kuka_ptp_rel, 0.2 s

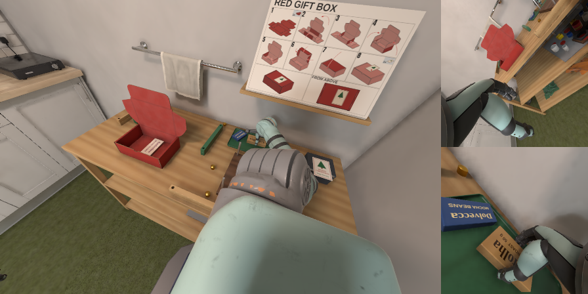R joints -28 35 54 89 47 -78 60, 87 -754 19, 0 0 -100, 10 -100 0, 51, tips 12 7 105, 18 70 105, 3 71 105. L joints 38 46 -30 107 93 -75 -11, 481 131 122, 19 -7 -98, -28 95 -12, 63, tips 12 -2 104, 18 -77 106, 3 -78 105. Torso joints 286. Base. Head -66 44. Camera 67 -76 595, 23 -66 -72, -91 -41 7

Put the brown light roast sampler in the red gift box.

R: PTP_REL {A1 -0.41, A2 0.59, A3 0.82, A4 1.78, A5 1.50, A6 -2.65, A7 1.21}
R: GRIP(36.2)
L: GRIP(63.5)
